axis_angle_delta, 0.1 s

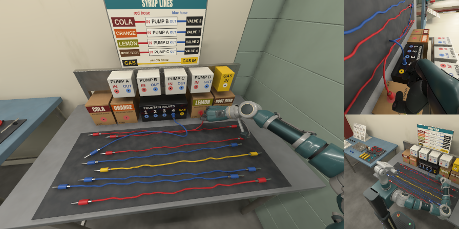R 622 -262 99, 72 -1 -70, 0 100 -1, 17, tips 17 24 106, 17 69 108, 6 44 74, -10 40 66, -21 39 60. Base. Head -6 41. Camera 136 -12 567, 75 -8 -66, -10 -99 0

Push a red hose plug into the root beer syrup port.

position: -3.1 -1.4 1.6; rotation: 0.01 0.01 -1.00 7.5; gripper: 1.7; thumb: 0.0 0.0 0.0; index: 0.0 0.0 0.0; middle: 0.0 -0.1 0.0; ring: 0.0 0.0 0.0; little: 0.0 0.0 0.0
base: 0.0 0.0 0.0
head: 0.0 0.1
